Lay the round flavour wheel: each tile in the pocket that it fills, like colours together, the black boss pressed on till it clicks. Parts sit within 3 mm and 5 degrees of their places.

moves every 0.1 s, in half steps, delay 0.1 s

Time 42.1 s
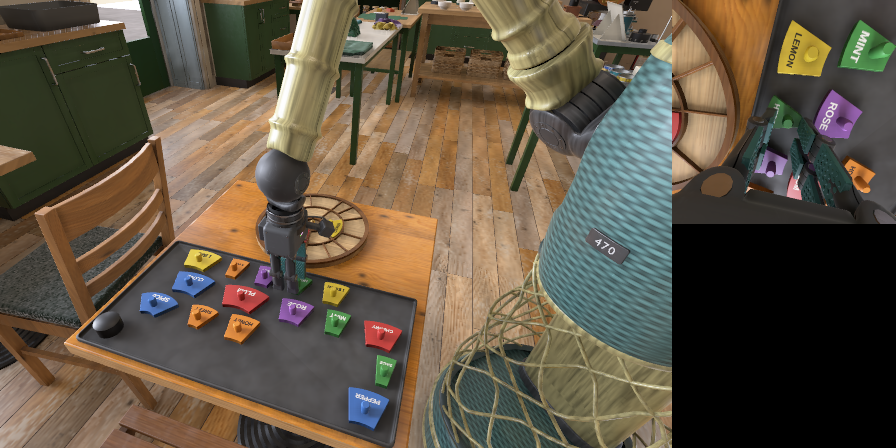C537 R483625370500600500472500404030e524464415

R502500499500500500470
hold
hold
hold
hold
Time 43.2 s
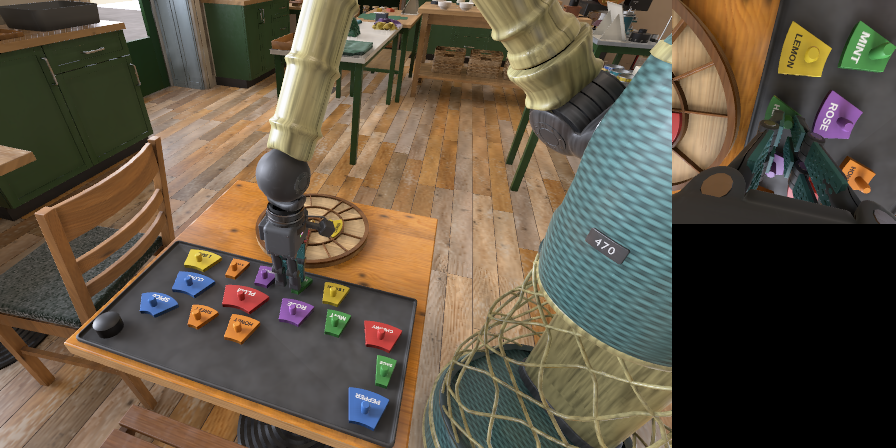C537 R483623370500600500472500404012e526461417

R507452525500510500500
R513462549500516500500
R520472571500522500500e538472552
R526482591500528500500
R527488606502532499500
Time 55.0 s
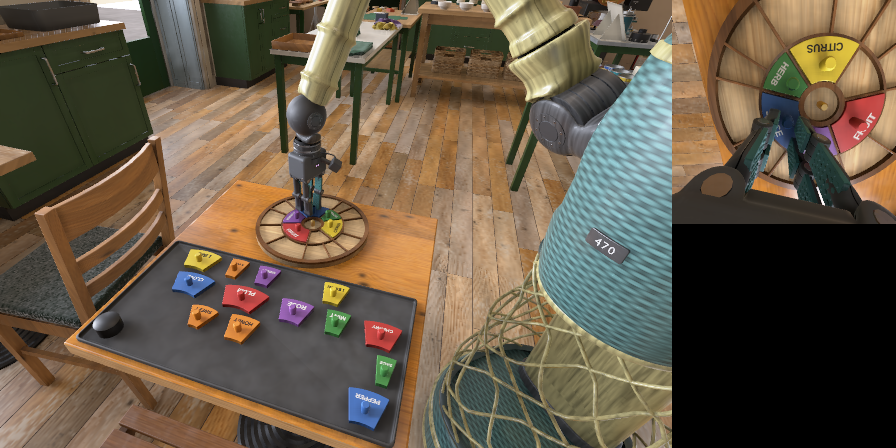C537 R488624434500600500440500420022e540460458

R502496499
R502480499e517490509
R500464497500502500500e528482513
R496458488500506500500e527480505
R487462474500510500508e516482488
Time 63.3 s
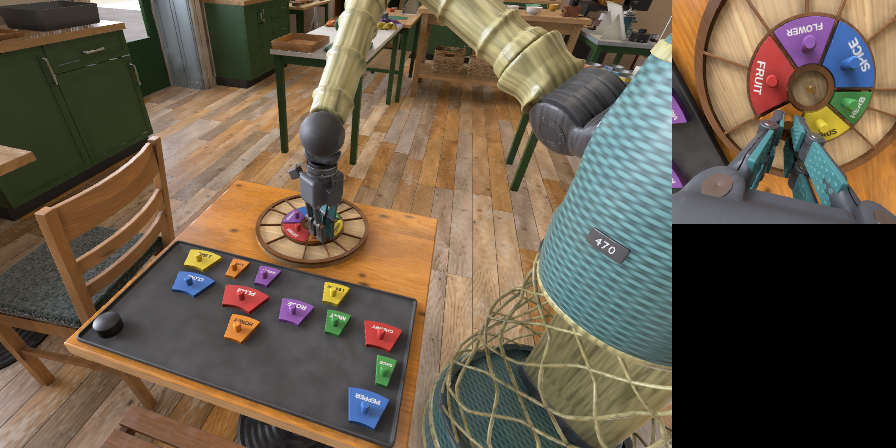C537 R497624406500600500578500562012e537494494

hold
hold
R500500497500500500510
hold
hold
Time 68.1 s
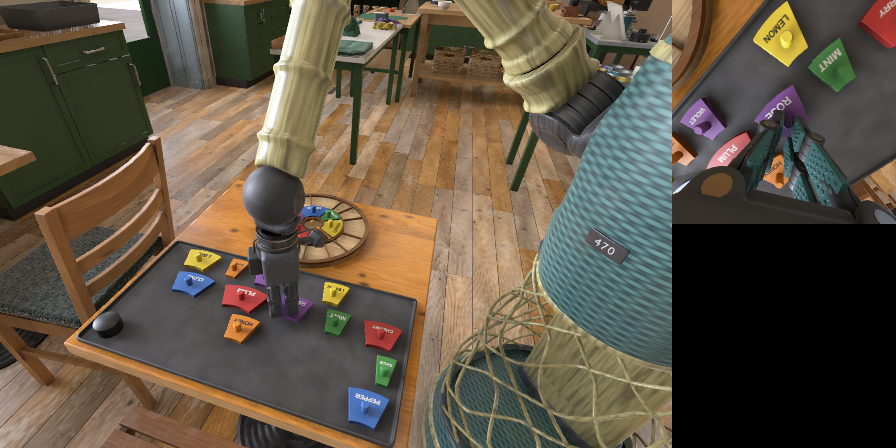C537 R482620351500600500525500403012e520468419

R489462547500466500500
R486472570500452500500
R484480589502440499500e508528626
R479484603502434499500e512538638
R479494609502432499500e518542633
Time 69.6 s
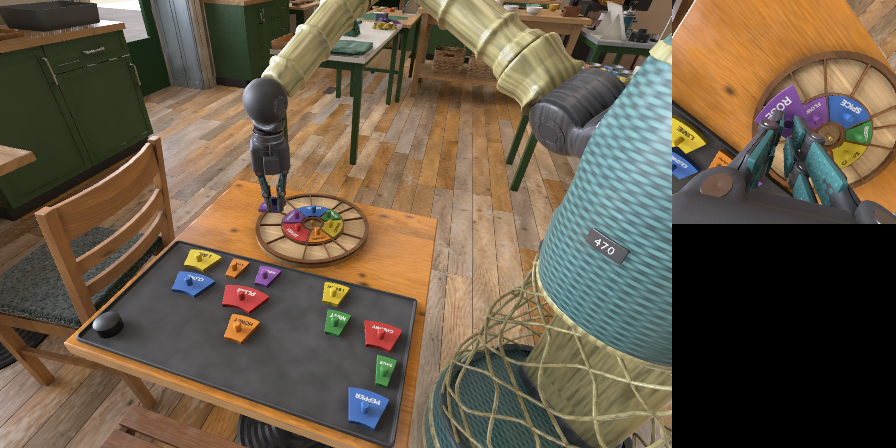C537 R469613420500600499597500525012e539498499

R498532504500494500500e490518503
R498522501e492508499
R500510500e496502498
R502502499501500502500e500502500
hold
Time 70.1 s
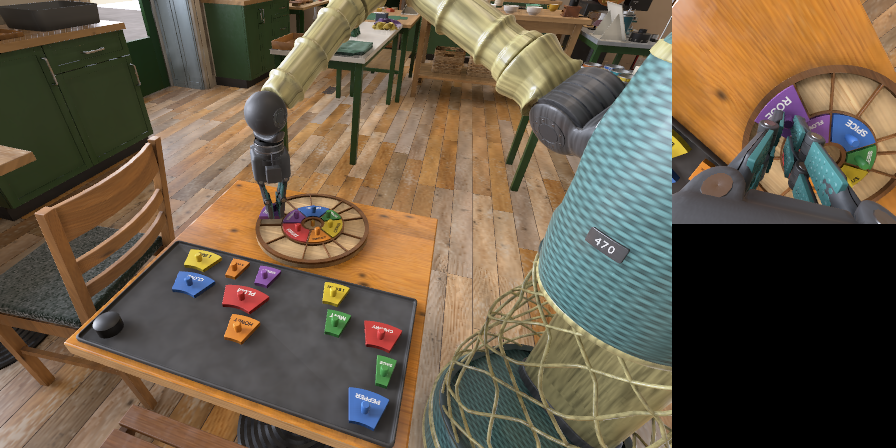C537 R468619422500600500595500530012e538501499

R502498499
hold
hold
R502504499
R502510499
R502510499
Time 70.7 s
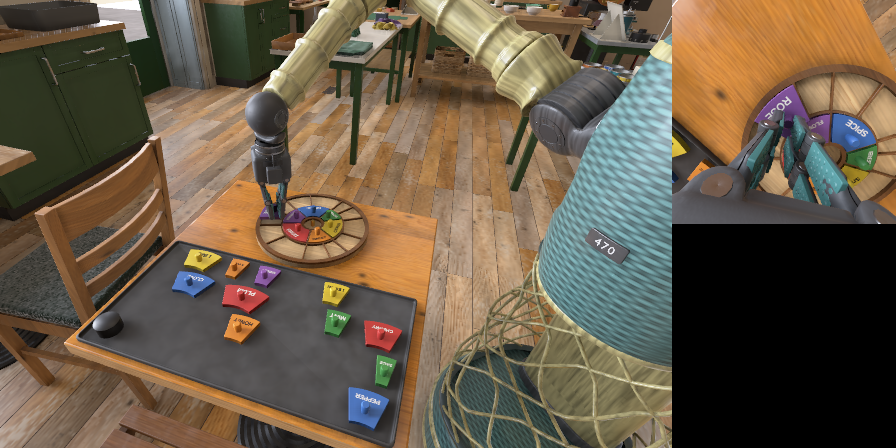C537 R469620422500600500595500530012e537501499

R500508497
R502510499
R500514500
R500510500
R502504499
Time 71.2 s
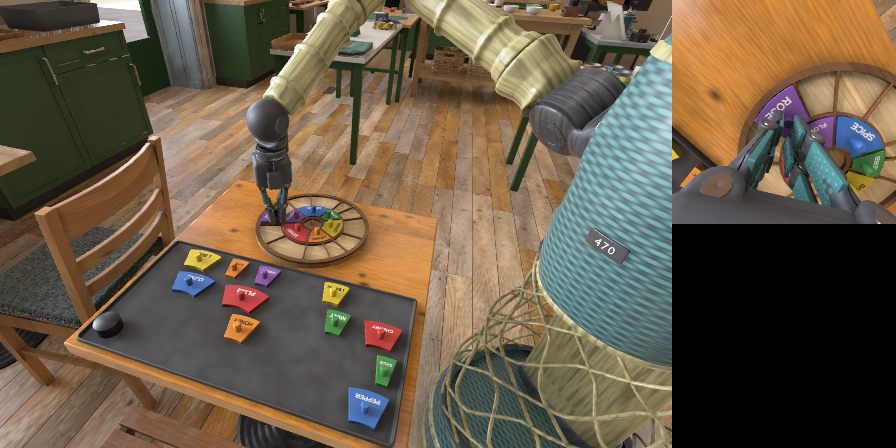C537 R469624422500600500595500530012e536502498

hold
R502500499
R502500499499500498510
hold
R500500500500500500500
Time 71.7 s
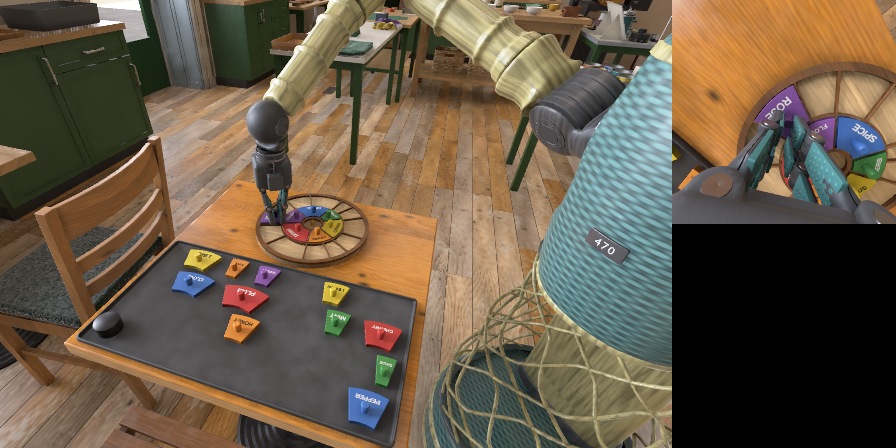C537 R469624421501600500595500531018e536502498

hold
R500496497
R502480499
R500462497
R500456487500508500500e510484500
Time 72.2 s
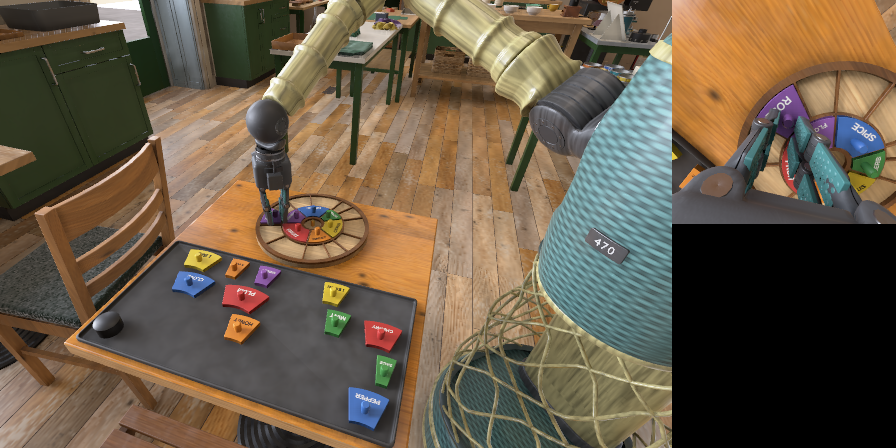C537 R469621422500600500595500531022e537500499

R499462470500518500508e498478484
R498478446500530500500e477466455
R498490423500542500500e460460430
R498496400500552500500e447456404
R497498386500558500500e445456391
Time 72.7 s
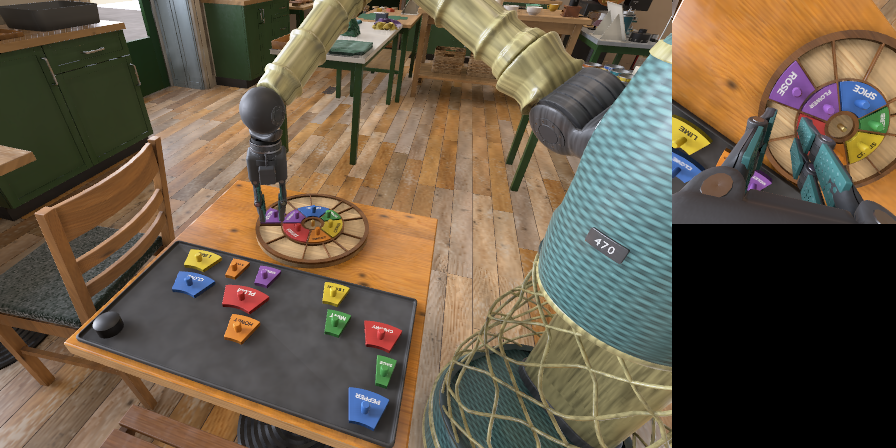C537 R468614408500600500600500504030e530491484

R496498378500558500500e447458381
R496500381498558501500e454462381
R497502396498554501500e464470393
R499504414497548500500
R499514440497536500500
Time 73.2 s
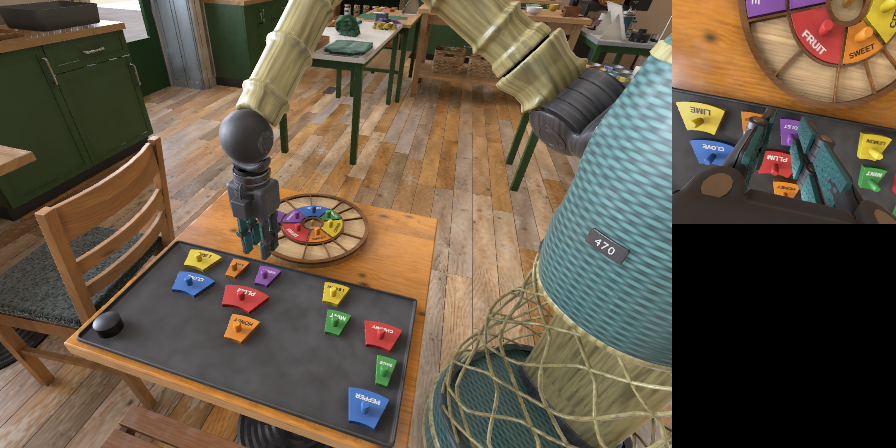C537 R467615378500600501588500453030e518481453

R498522466498524501500
R499520486498512501500
R501510494
hold
R501500502500500500500
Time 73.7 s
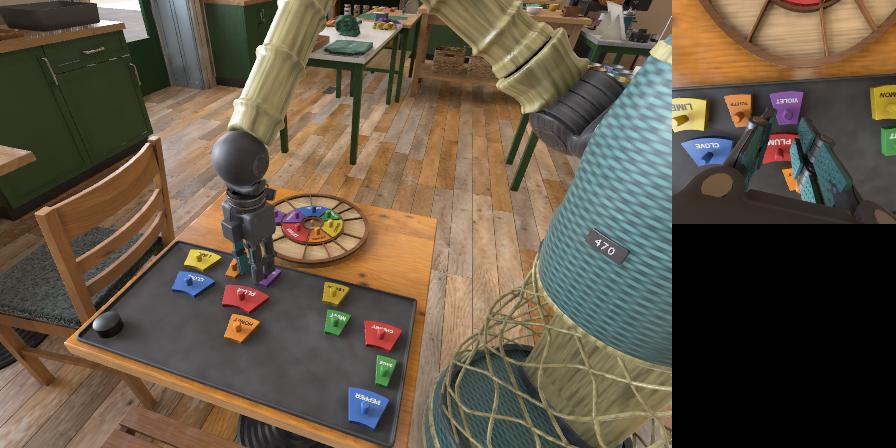C537 R467619371500600500580500440030e516481446

hold
hold
R500518500
R502534499
R502532499e485518494
R500518500
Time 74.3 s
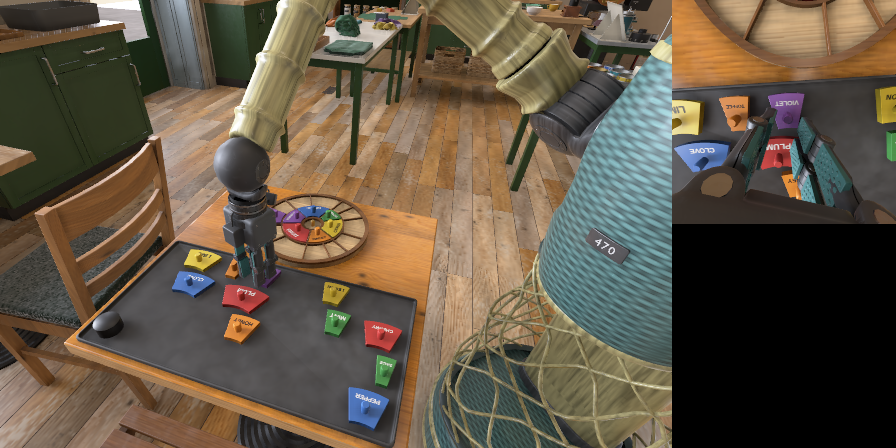C537 R467624371500600500580500440030e513484445

hold
hold
R502498499500500500470
R502500499
hold
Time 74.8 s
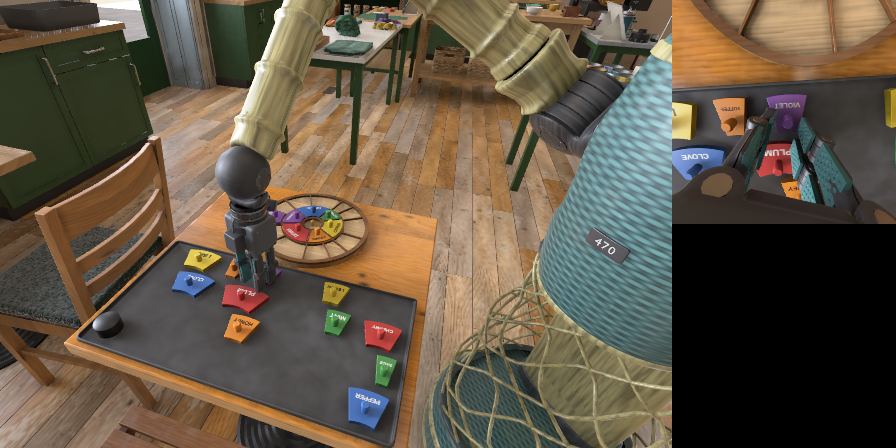C537 R467625371500600500580500440026e513484445

hold
hold
hold
R500480500
R501460502500498500500
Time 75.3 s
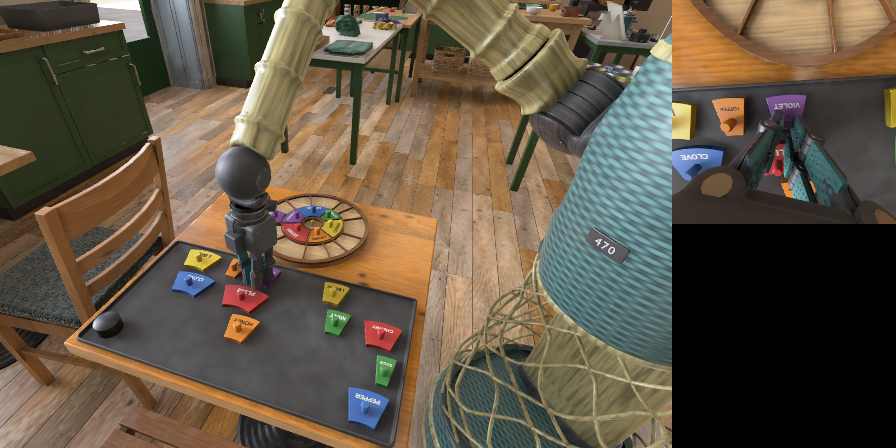C537 R467624371500600500580500440012e514484445

R504450512500492500500
R504452525500484500500
R506462549500472500500e528502572
R508472572502460499500e533514594
R511480595502450499500e541522610
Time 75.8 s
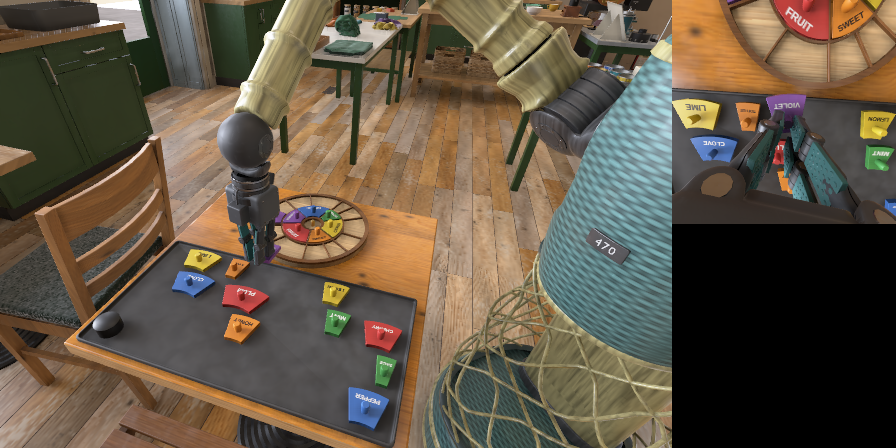C537 R468613381500600499591500458012e522482461

R514484609502444499500e550528618
R516492614502444499500e554538620
R513498614503444500500e557546615
R513502614503442500500
R514502611503444500500
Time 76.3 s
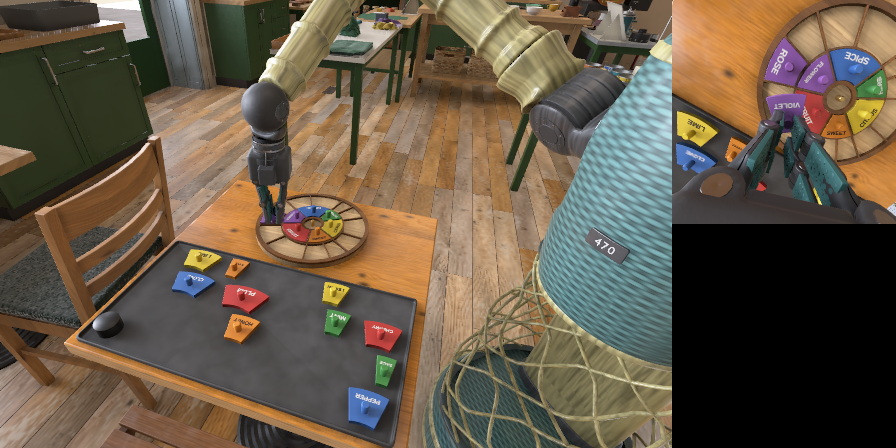C537 R472611412500600499600500510012e537493494

R514502601502448499500e562556591
R512506583502454499500e551556574
R507518558503464500500e531542546
R504526535503476500500e513526523
R502530516503486500500e501516507
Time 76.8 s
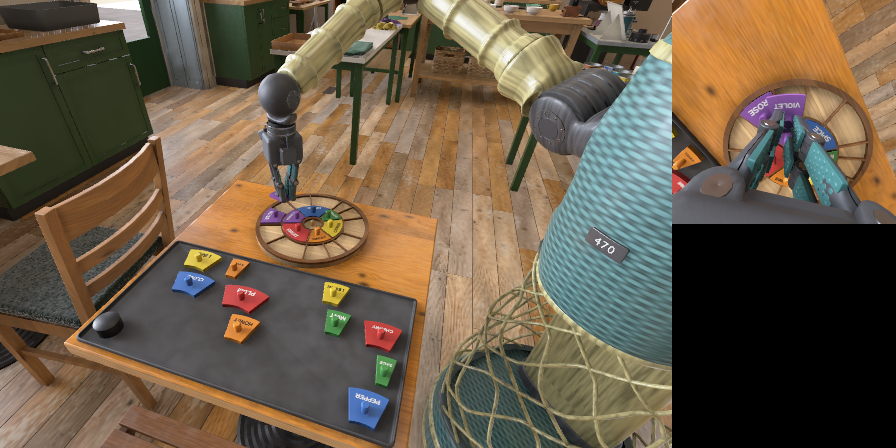C537 R474614432500600499589500546012e549506512

R502530506e492512499
R501522502
R500512500500500500500
hold
hold
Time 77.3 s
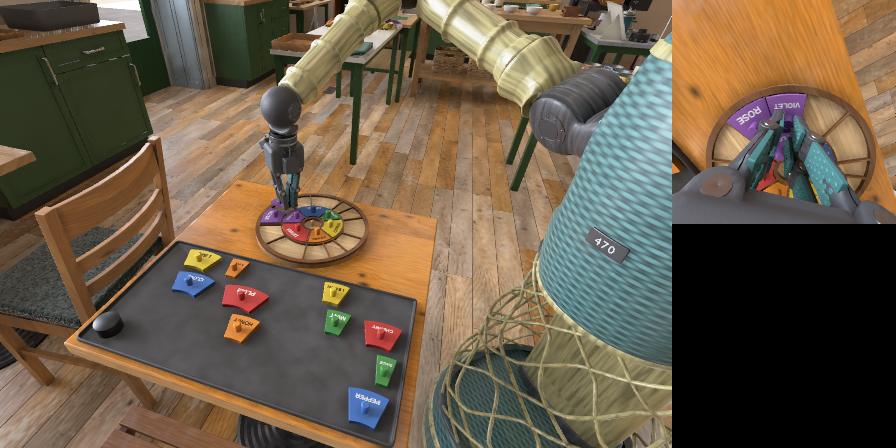C537 R474620433500600500588500548012e548508511

hold
hold
R502504499
R503508500
R503508500
R502508499
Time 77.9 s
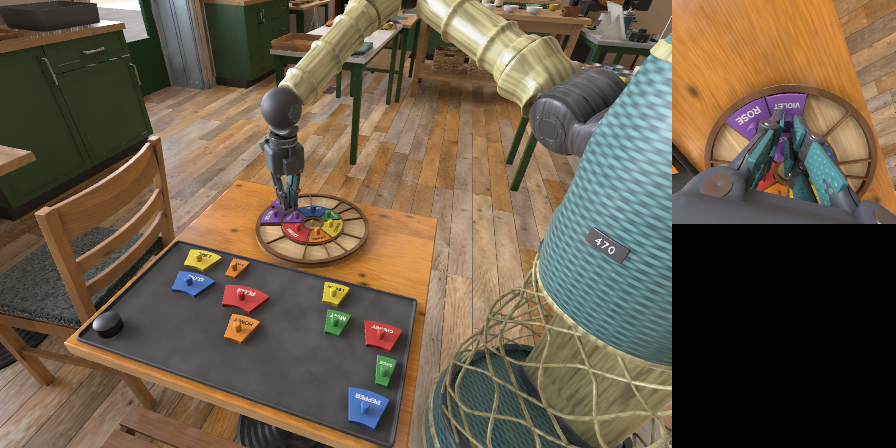C537 R475621433500600500588500548012e548508511

R500512497
R500516497
R500510500
R500502500
hold
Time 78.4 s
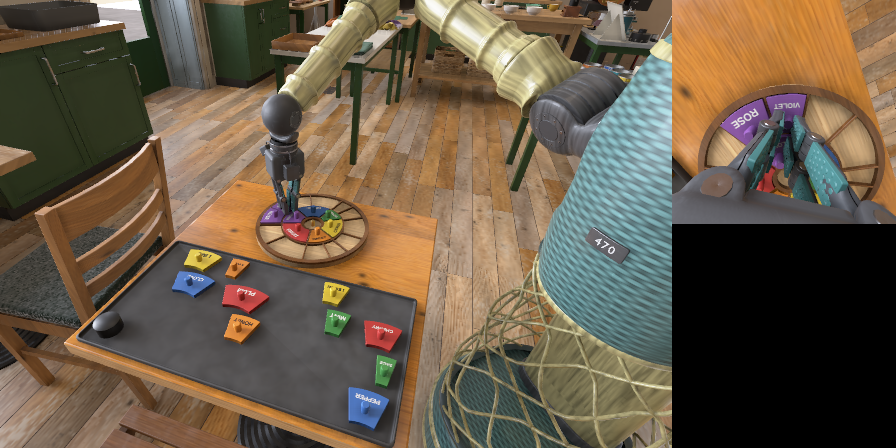C537 R475624433500600500588500548012e546509510

hold
R502500499500500500510
hold
hold
hold
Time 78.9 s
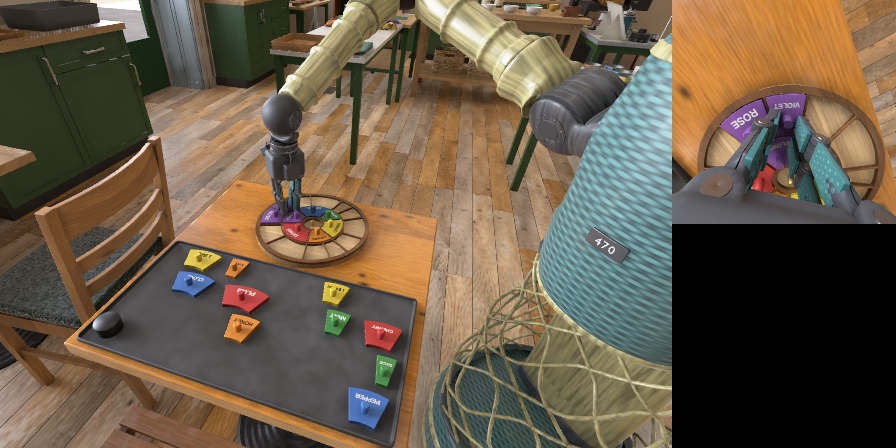C537 R475624433500600500588500548022e546509510

R500488500
R500470500e513496507
R504458492e514490504
R510458480500502500500e508482497
R513468459500504500508e491474482
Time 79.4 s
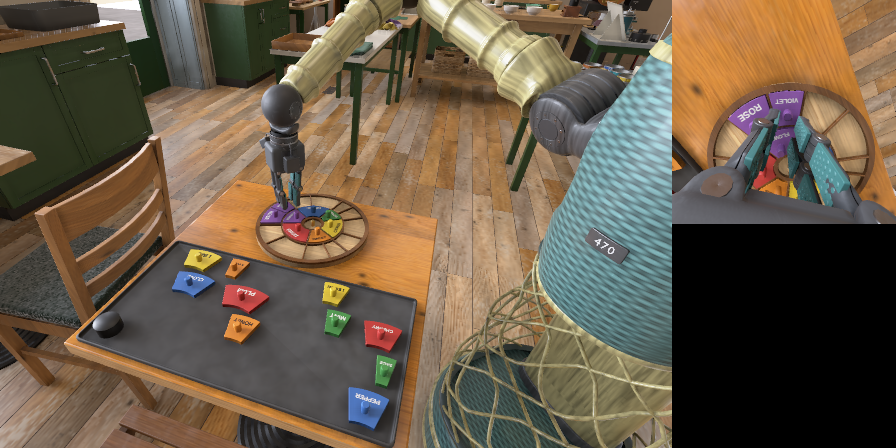C537 R475616431500600500588500548022e549506511

R521484436500504500500e473468463
R530496412500504500500e458458444
R538498393500506500500e449454428
R541498381500508500500e442452416
R542498378500506500500e440454407
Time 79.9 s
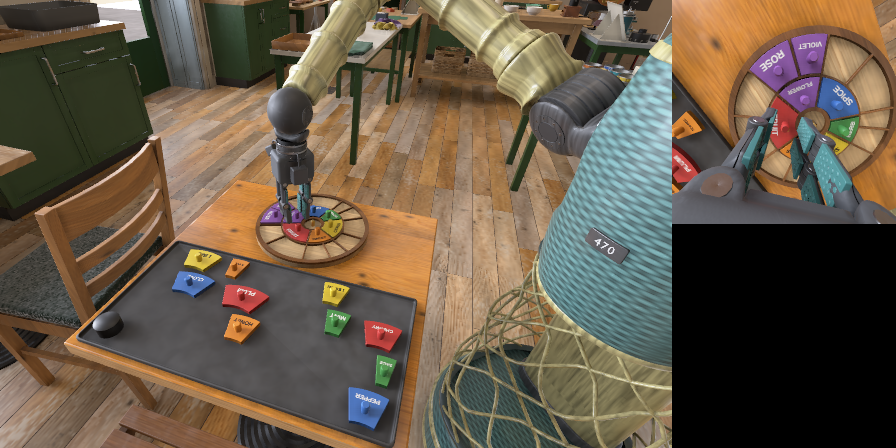C537 R484614406500600501590500543030e537494494

R542498378497506500500e445458404
R543498380497508500500e448460398
R543500380497508500500e452464393
R542500378497506500500e455468388
R542498378497506500500e459472387
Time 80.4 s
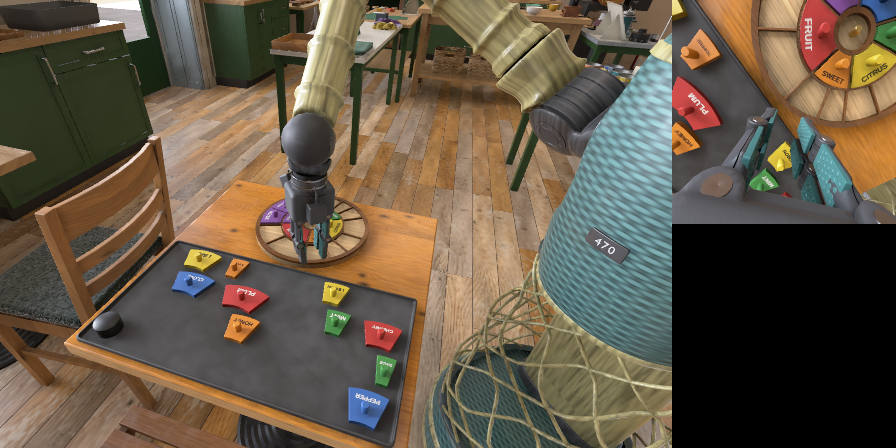C537 R495614374500600501593500537030e522483464

R543498380497506500500e464476383
R543498380497508500500e470480381
R542500378497508500500e474484380
R540498379497506500500e482488380
R540498379499506498500e487492380
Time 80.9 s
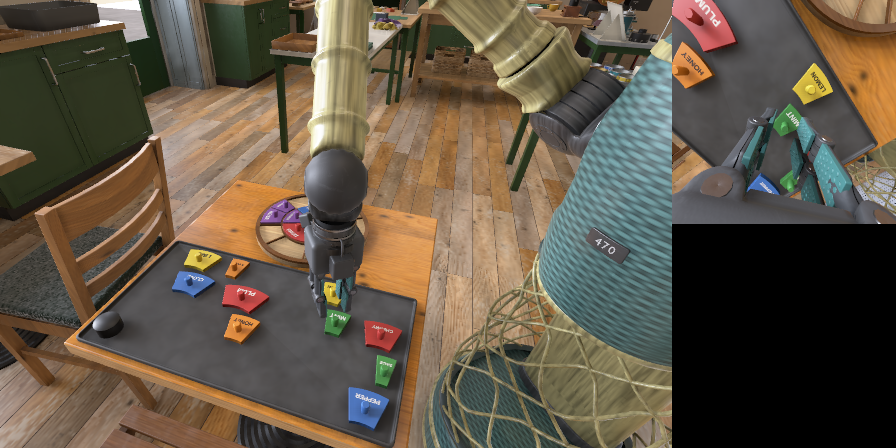C537 R506614341500600501595500531030e514477431

R542498378499508498500e491496382
R542500378498508501500e494498383
R539502388498506501500e500502393
R531504404497506500500e504506408
R522510427e503508429
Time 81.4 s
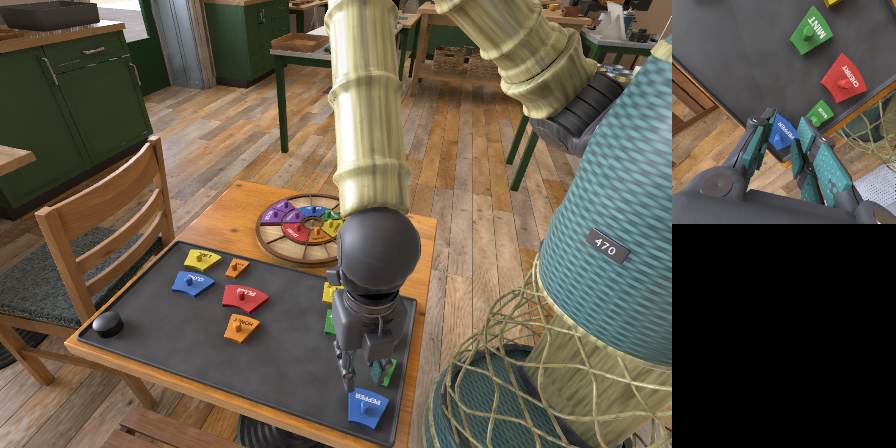C537 R516615311500600501597500525030e514477400

R514520453497502500500e498512448
R507522477498502501500e495512468
R503514490e496508485
R500506497e499504496
Re500502500
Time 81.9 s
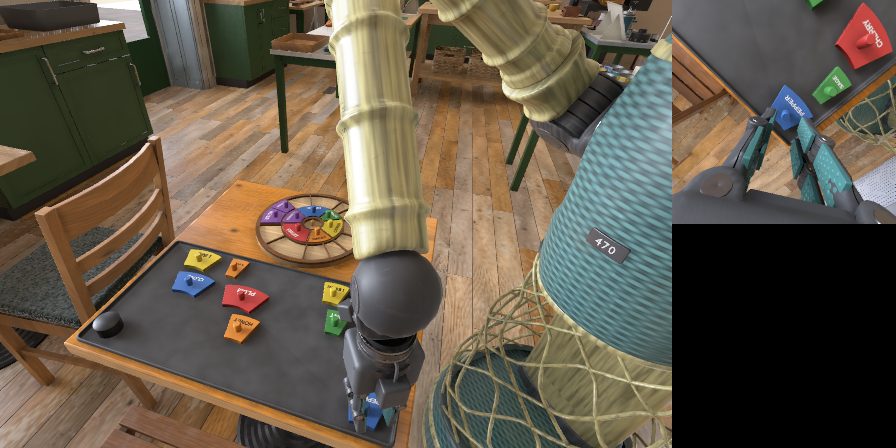C537 R519619304500600500597500524030e513479392

hold
hold
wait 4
R500518500
R497534500
R497530500
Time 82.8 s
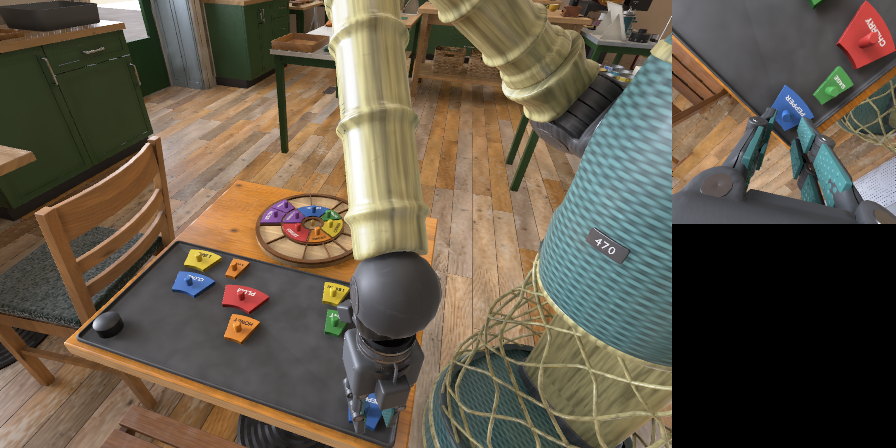C537 R518622304500600500597500524030e512481390

R499516498
R502506499
hold
hold
R500500500500500500470
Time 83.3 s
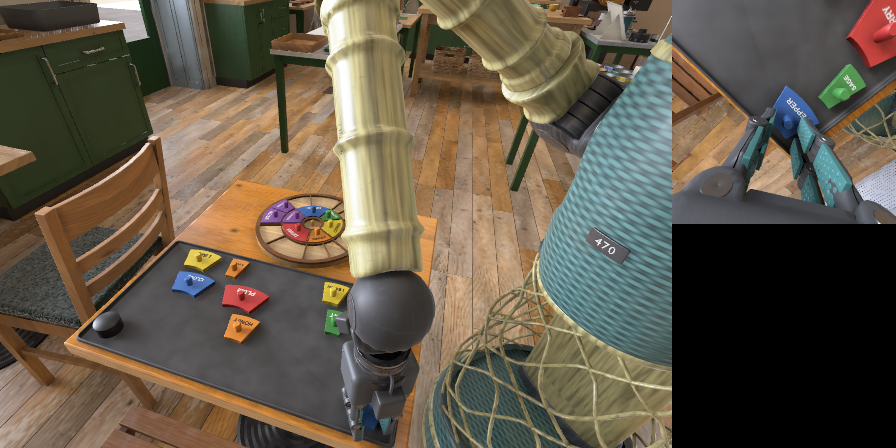C537 R518625304500600500597500524030e512482388

hold
hold
hold
hold
hold
R500480500
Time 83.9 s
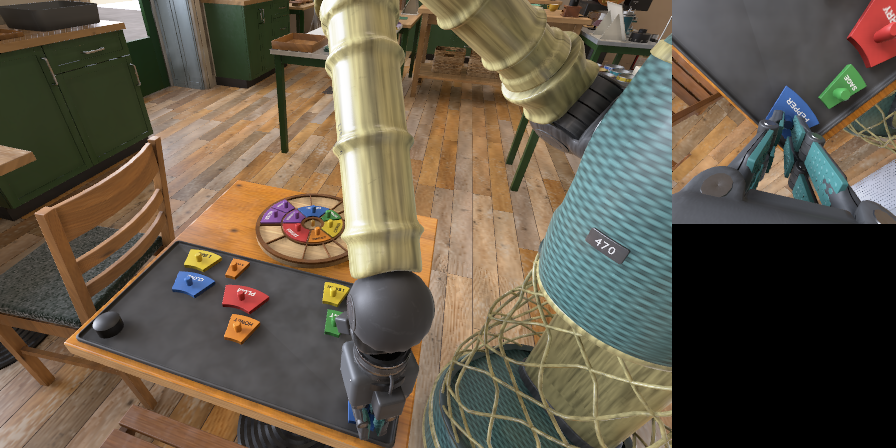C537 R518625304500600500597500524012e512482388

R500460503
R498450514500498500500e507480541
R494452528500496500500
R486462554502492499500
R481472579502488499500e499490592
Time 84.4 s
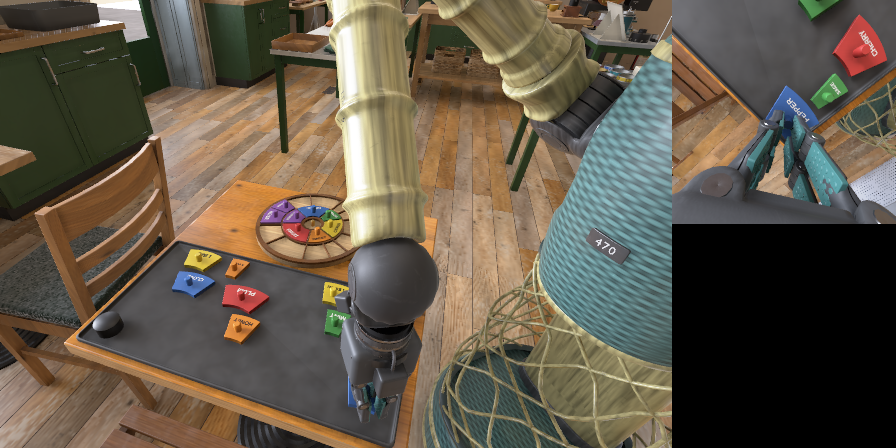C537 R517615308500600500597500526012e514476401

R475480604500484500500e498496616
R470486620500482500500e503500630
R471492625502482499500e507506632
R471498625502484499500e514512631
R469500626503484500500e520516632
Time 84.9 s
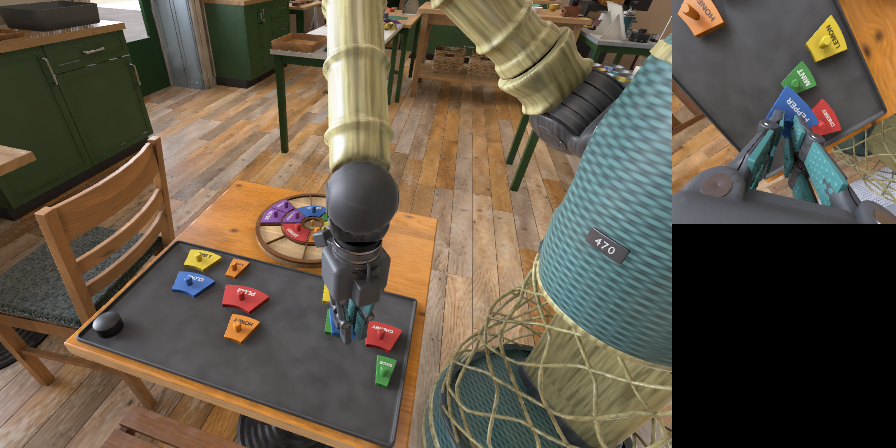C537 R510611338500600499591500540012e516477436

R469500626503482500500e525522633
R469500626503482500500e533526632
R469500626503482500500e541530630
R469500626503482500500e549536630
R469500626503484500500e555542628
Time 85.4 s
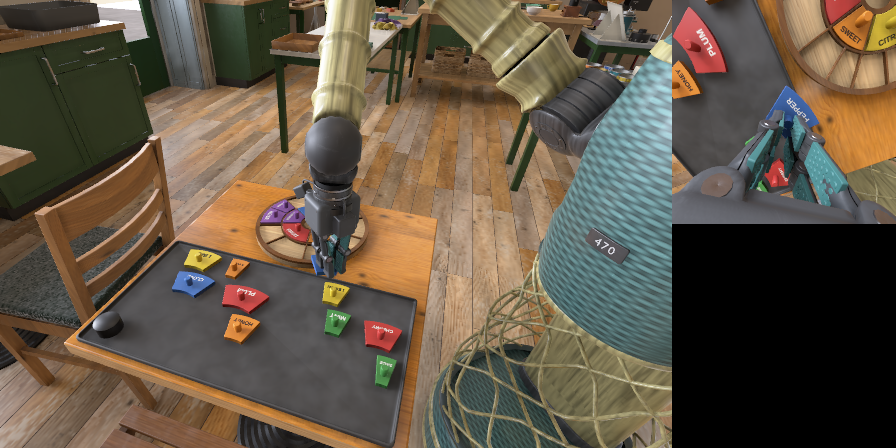C537 R501611373500600499583500555012e526486474

R469500626503484500500e562548624
R469500626503482500500e568554619
R469500626503482500500e571560612
R468500624504484502500e573568606
R471500612504486502500
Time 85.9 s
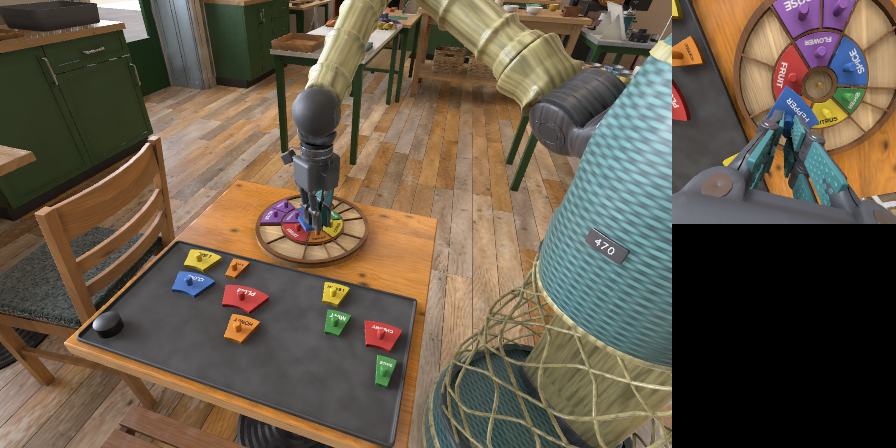C537 R493611407501600499573501568012e546503507

R474500599503486500500
R477498581503488500500e549554553
R487500551503492500500e529534531
R493502526e511512511
R494500515503498500500e507506505
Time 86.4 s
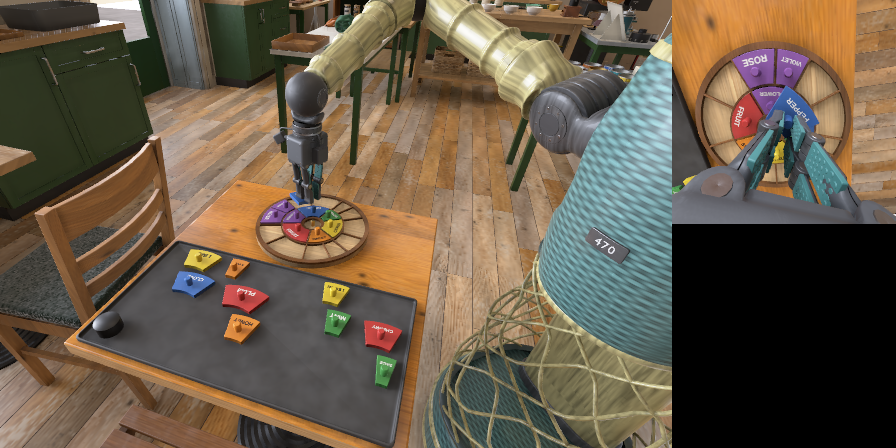C537 R488611429500600499566501575012e557516520

R496498514503498500500e508508507
R497498515e507516509
R496500514500496500500e510560523
R494502512500496500500e514618537
R498502517e513646533
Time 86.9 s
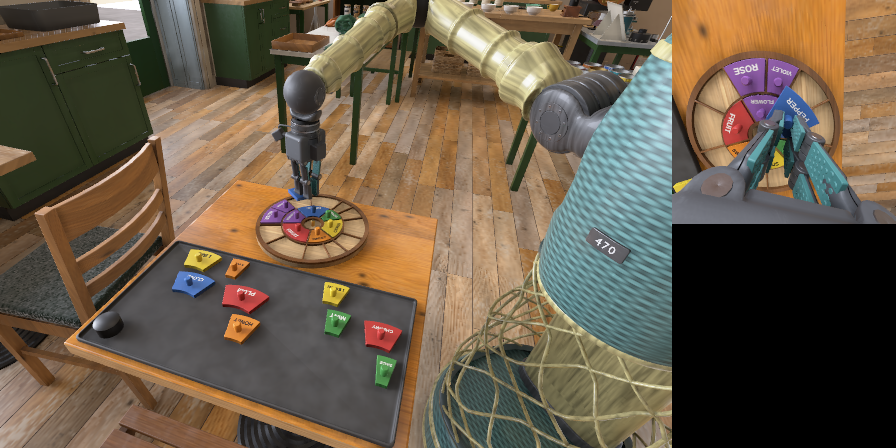C537 R487611433500600500564500577012e560531526

R498500520e516612523
R498500517503498500500e509574511
R497504515503496500500e511562507
R496516521502496499500
R495524522500494500500
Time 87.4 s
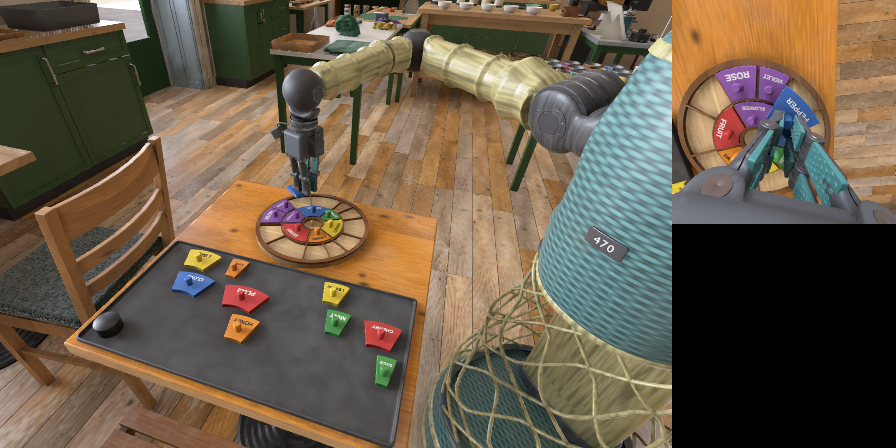C537 R486612438500600500562500578012e564556530

R496532514e511534504
R499532506e505496503
R500518500e498484501
R502506496e500494500
hold
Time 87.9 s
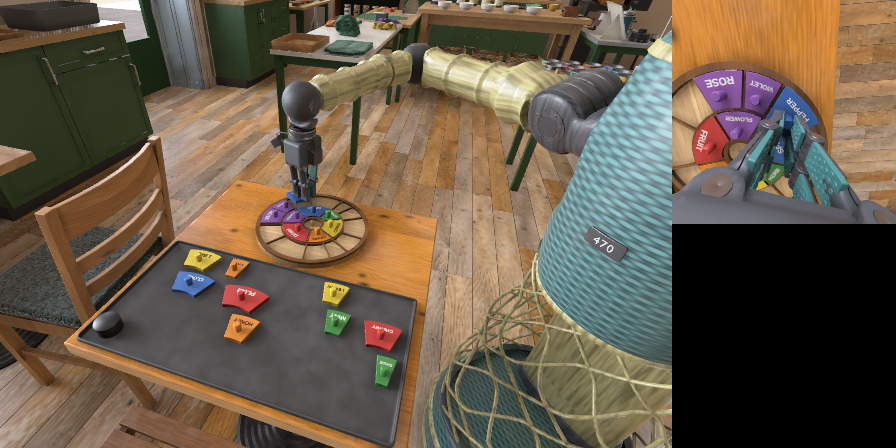C537 R485619441500600500561500579012e565559530

hold
hold
hold
hold
R502506499
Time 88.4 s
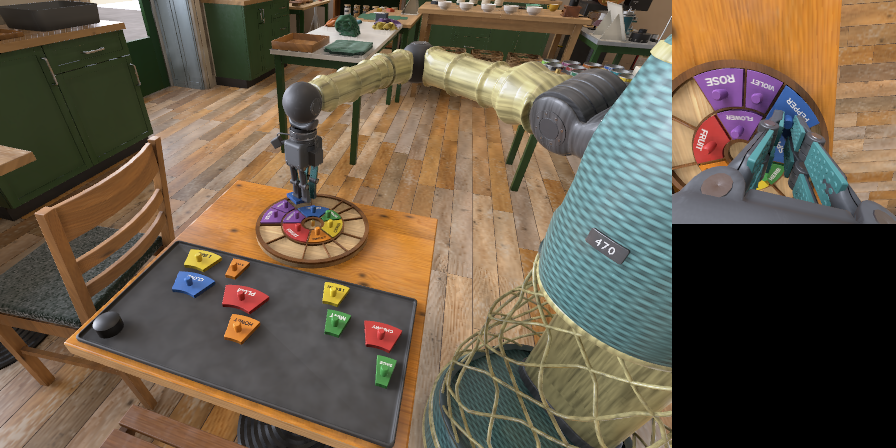C537 R485619441500600500561500580012e565559530

R503510498
R503510500
R500508500e501498502
R500512500e498488501
R502516499
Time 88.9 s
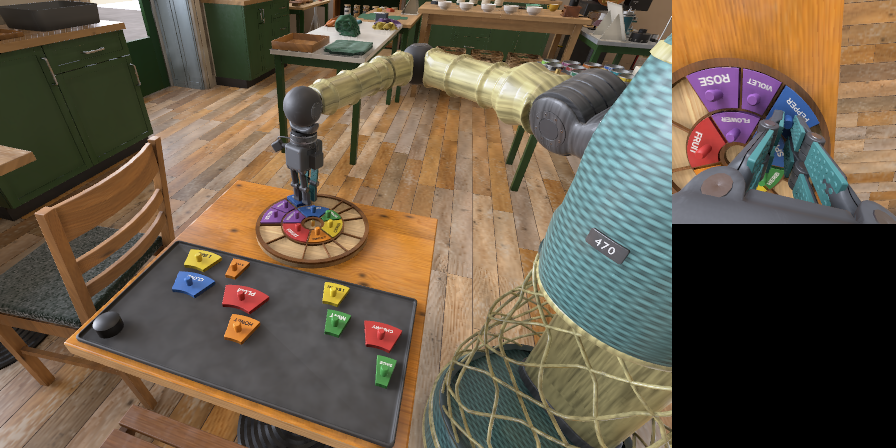C537 R485622441500600500561500580012e565558530

hold
hold
R501498502
R501490502
R500488500
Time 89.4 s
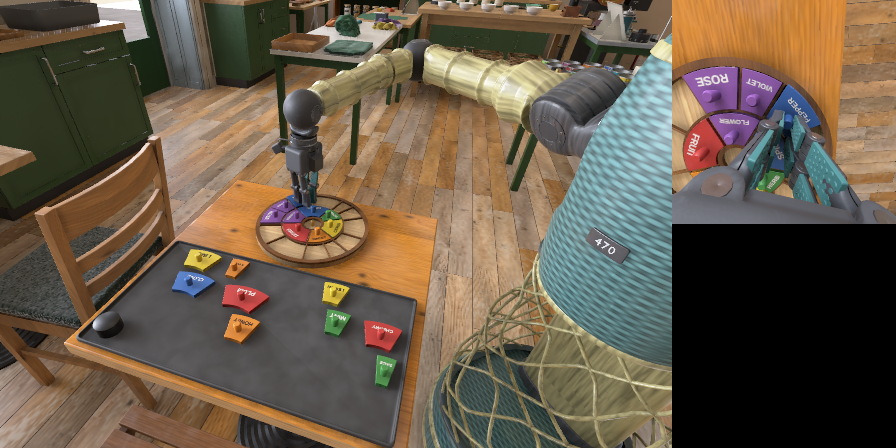C537 R485622441500600500561500580012e566559530

R502488499
R502492499
hold
hold
hold
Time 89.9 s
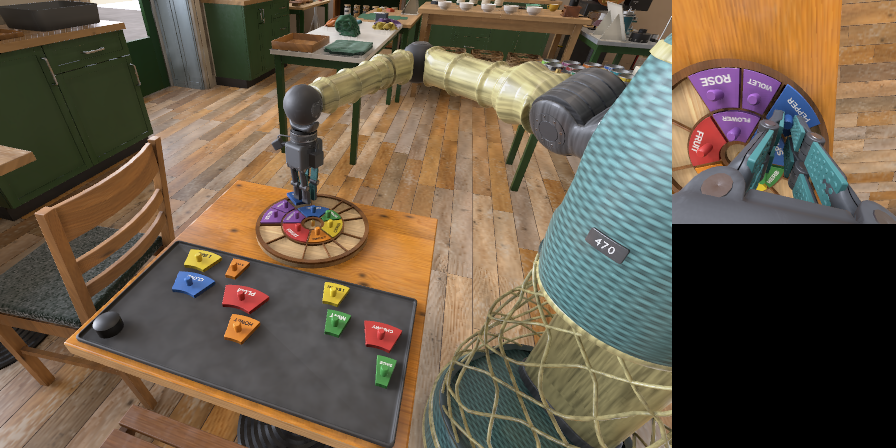C537 R485621441500600500561500579012e566559530

hold
hold
R500498497
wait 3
R503500498500498500500
R503502495
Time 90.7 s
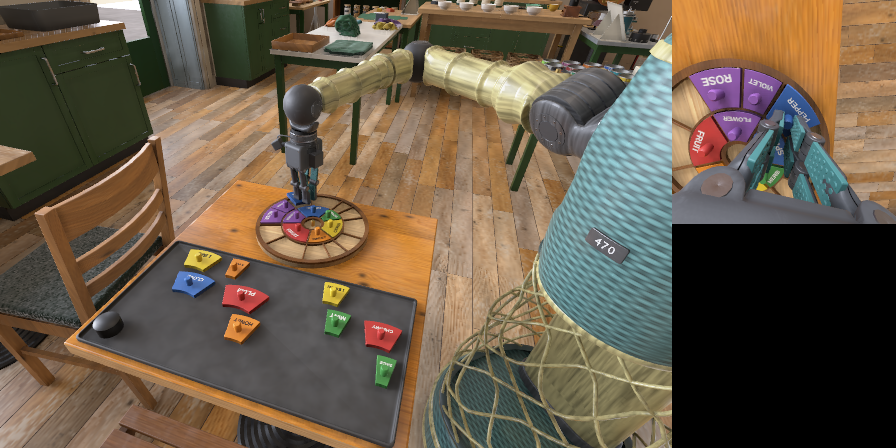C537 R485621441500600500561500580012e565558530

R502508496500498500500
R502514499
R500516500
R497512500
R499508498
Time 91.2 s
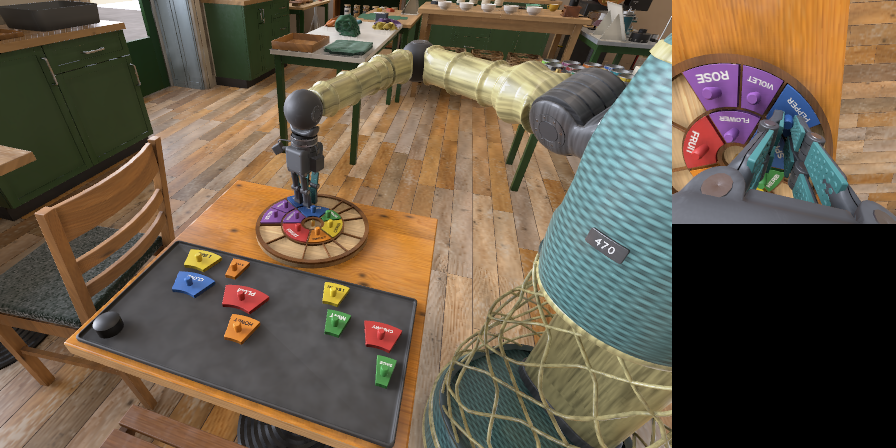C537 R485624440500600500559500580012e565557530

hold
hold
R502504499500500500510
hold
hold
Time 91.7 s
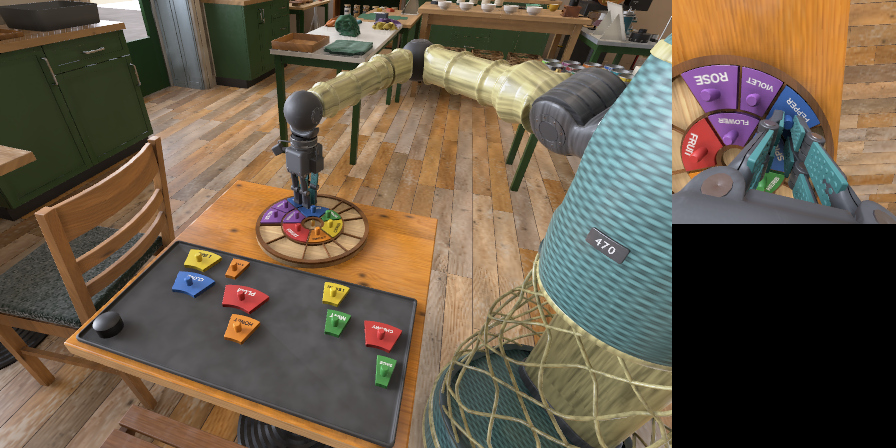C537 R486624440500600500560500580016e565557530

hold
R500490500
R500472500
R497458492
R491458482500498500500
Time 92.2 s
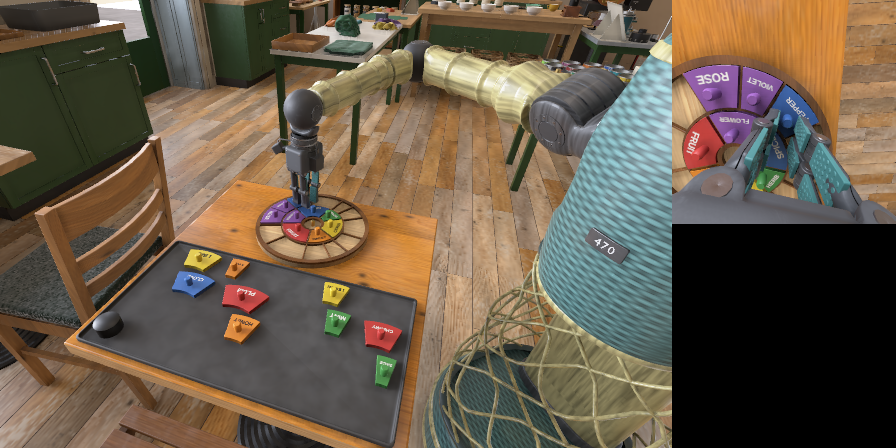C537 R485620440500600500560500580022e565557530

R478468466500494500508e460424481
R465480446500492500500e438394463
R456488431500490500500e419384442
R449492423500490500500e413390428
R447498420500490500500e414406420
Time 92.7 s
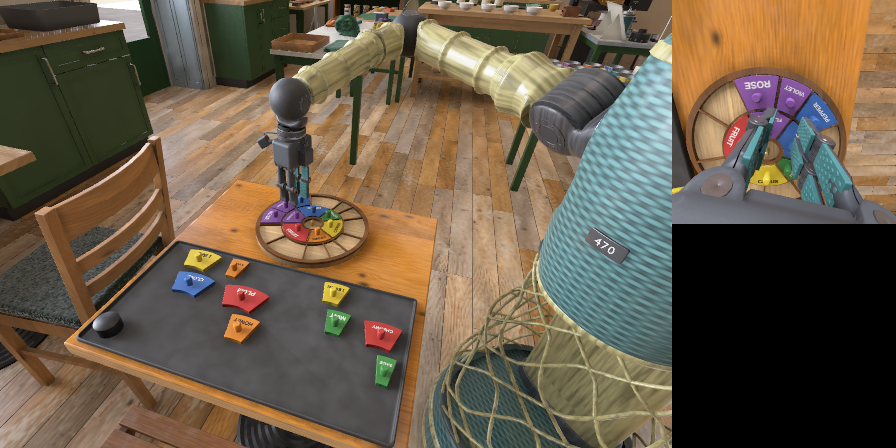C537 R477614427500600501554499584030e547530518

R442498413498488501500e414420410
R436498405498488501500e415436404
R434498400498488501500
R434498400498488501500
R433498402498488501500
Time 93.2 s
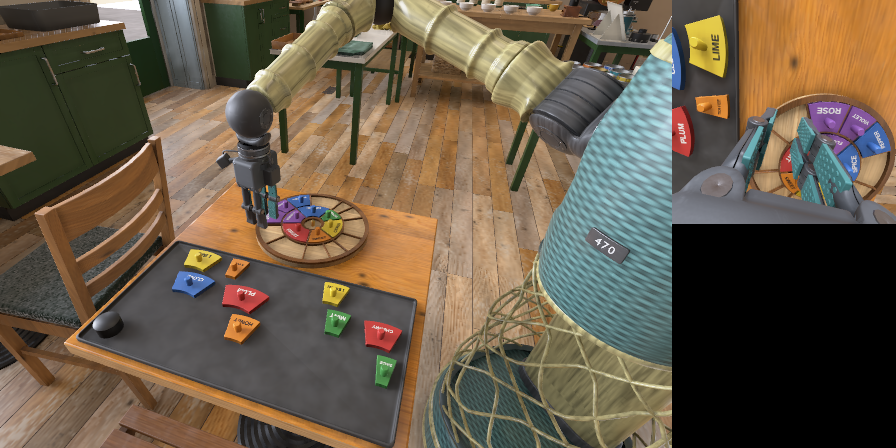C537 R462614405501600501546499589030e527514496

R433498402498488501500e435486401
R434498400498486504500e441494402
R435498404498486504500e446498402
R443500415498488501500e455504413
R453506430498490501500e463510427
